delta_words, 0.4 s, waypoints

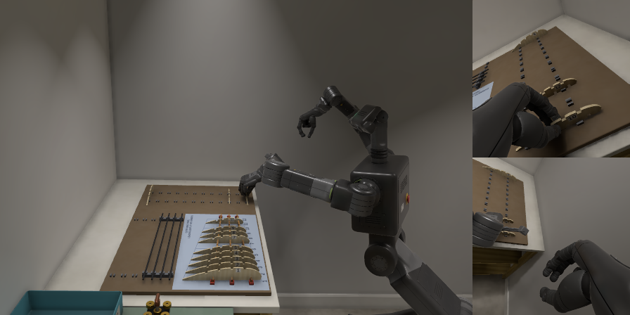R 349 487 1909, 0 100 0, -86 0 51, 14, tips 15 32 125, 23 62 125, 7 61 125, -10 40 66, -22 40 59. L 77 777 1864, -9 97 23, 100 8 5, 0, tips 15 -40 125, 23 -54 125, 6 -53 126, -10 -40 62, -20 -39 56. Base. Camera 820, 1 31 95, 100 -4 0

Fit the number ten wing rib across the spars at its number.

R right 0 ccw 1 open 1t500500499i500500500m500501500r500500499l500500500 L up 20t502480492i498508496m499511495r500500496l500500498 B500500500
